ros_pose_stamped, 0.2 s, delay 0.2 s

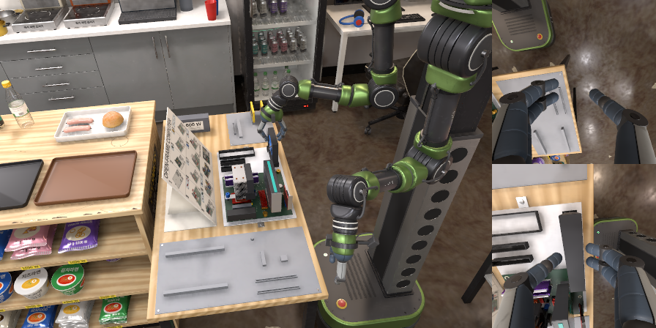R 400 -285 117, -4 1 -100, -100 -1 4, 35, tips 0 -27 145, 12 25 146, -12 25 146. L 344 415 193, 0 0 -100, 24 97 0, 46, tips 0 32 145, 12 -31 146, -12 -31 147. Base. Camera 614 963 1068, -6 -75 -65, -99 11 -4
right_pose: {position: {x: 0.3997, y: -0.2854, z: 0.1168}, orientation: {x: 0.709, y: -0.705, z: -0.019, w: 0.011}}
right_gripper: {position: 0.0348}
right_thumb: {thumb_x: 0.0000, thumb_y: -0.0265, thumb_z: 0.1451}
right_index: {index_x: 0.0115, index_y: 0.0254, index_z: 0.1460}
right_middle: {middle_x: -0.0115, middle_y: 0.0254, middle_z: 0.1462}
left_pose: {position: {x: 0.3437, y: 0.4154, z: 0.1929}, orientation: {x: 0.122, y: 0.993, z: 0.000, w: 0.001}}
left_gripper: {position: 0.0456}
left_thumb: {thumb_x: 0.0000, thumb_y: 0.0319, thumb_z: 0.1454}
left_index: {index_x: 0.0115, index_y: -0.0310, index_z: 0.1465}
left_middle: {middle_x: -0.0115, middle_y: -0.0305, middle_z: 0.1466}
base: {forward: 0.0000, left: 0.0000, turn_left: 0.000}

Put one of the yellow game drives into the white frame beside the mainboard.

right_pose: {position: {x: 0.3996, y: -0.2858, z: 0.1305}, orientation: {x: 0.709, y: -0.705, z: -0.019, w: 0.011}}
right_gripper: {position: 0.0351}
right_thumb: {thumb_x: 0.0000, thumb_y: -0.0262, thumb_z: 0.1450}
right_index: {index_x: 0.0115, index_y: 0.0257, index_z: 0.1459}
right_middle: {middle_x: -0.0115, middle_y: 0.0256, middle_z: 0.1462}
left_pose: {position: {x: 0.3438, y: 0.4154, z: 0.1928}, orientation: {x: 0.122, y: 0.993, z: 0.000, w: 0.001}}
left_gripper: {position: 0.0459}
left_thumb: {thumb_x: 0.0000, thumb_y: 0.0314, thumb_z: 0.1455}
left_index: {index_x: 0.0115, index_y: -0.0305, index_z: 0.1465}
left_middle: {middle_x: -0.0115, middle_y: -0.0304, middle_z: 0.1466}
base: {forward: 0.0000, left: 0.0001, turn_left: 0.000}
